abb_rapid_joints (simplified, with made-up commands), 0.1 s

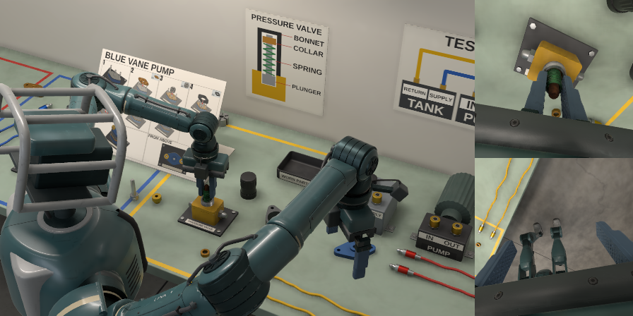R joints 137 27 -122 69 -49 99 -146, 504 -202 402, 0 0 -100, 0 -100 0, 110. L joints 110 77 -121 111 90 -78 89, 389 384 93, 0 0 -100, 83 -56 0, 19. Torso joints 422. Base. Camera 48 -1073 1363, 22 76 -61, 96 -29 -1
T_ROB_R: MoveAbsJ [137.5,26.5,-122.3,69.1,-49.2,99.1,-146.4], v10, fine, tool0;
T_ROB_R: g_MoveTo 110.0;
T_ROB_L: MoveAbsJ [109.6,77.2,-120.9,111.4,89.9,-77.8,89.2], v10, fine, tool0;
T_ROB_L: g_MoveTo 19.2;
Set_torso [421.8];
Set_base [0.0,0.0,0.0];

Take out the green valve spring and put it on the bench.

T_ROB_L: MoveAbsJ [110.3,77.5,-120.3,111.6,90.3,-78.9,89.1], v30, fine, tool0;
T_ROB_L: g_MoveTo 0.0;
Set_base [-0.2,0.1,0.0];
